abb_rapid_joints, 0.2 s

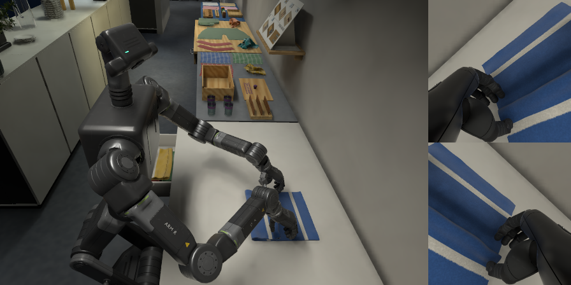R joints 45 24 -57 87 23 -73 50, 539 -112 844, -6 -1 -100, 100 1 -6, 36, tips 15 21 125, 21 73 125, 4 72 125, -13 73 122, -28 75 109. L joints 41 17 -49 84 16 -76 46, 544 86 843, -7 0 -100, -100 -1 7, 36, tips 15 -22 124, 21 -72 125, 4 -72 126, -13 -74 121, -27 -75 109. Torso joints 361. Base. Camera 233 -725 1731, 5 79 -61, 100 -3 4
T_ROB_R: MoveAbsJ [44.7,24.3,-57.2,86.8,23.3,-73.1,49.9], vmax, fine, tool0;
T_ROB_R: g_MoveTo 36.1;
T_ROB_R: Set_thumb [15.1,21.5,124.6];
T_ROB_R: Set_index [21.2,72.6,125.3];
T_ROB_R: Set_middle [4.0,72.4,125.1];
T_ROB_R: Set_ring [-12.5,73.2,121.6];
T_ROB_R: Set_little [-27.7,75.3,109.3];
T_ROB_L: MoveAbsJ [40.7,16.7,-49.4,83.7,16.4,-76.3,46.0], vmax, fine, tool0;
T_ROB_L: g_MoveTo 35.6;
T_ROB_L: Set_thumb [14.7,-21.6,124.4];
T_ROB_L: Set_index [20.9,-72.3,125.4];
T_ROB_L: Set_middle [4.3,-72.2,125.7];
T_ROB_L: Set_ring [-12.8,-73.6,121.4];
T_ROB_L: Set_little [-27.2,-75.1,109.0];
Set_torso [360.7];
Set_base [0.0,0.0,0.0];

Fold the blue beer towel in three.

T_ROB_R: MoveAbsJ [44.2,23.7,-57.5,84.9,22.9,-71.8,49.6], vmax, fine, tool0;
T_ROB_R: Set_thumb [15.0,21.5,124.6];
T_ROB_R: Set_index [21.1,72.7,125.3];
T_ROB_R: Set_middle [4.0,71.6,125.1];
T_ROB_R: Set_ring [-12.6,73.0,121.6];
T_ROB_R: Set_little [-27.6,76.0,109.2];
T_ROB_L: MoveAbsJ [40.1,16.3,-49.7,82.2,15.8,-74.6,46.1], vmax, fine, tool0;
T_ROB_L: Set_thumb [14.8,-21.1,124.2];
T_ROB_L: Set_index [20.9,-73.0,125.4];
T_ROB_L: Set_middle [4.3,-72.1,125.8];
T_ROB_L: Set_ring [-12.8,-73.7,121.4];
T_ROB_L: Set_little [-27.3,-75.2,109.1];
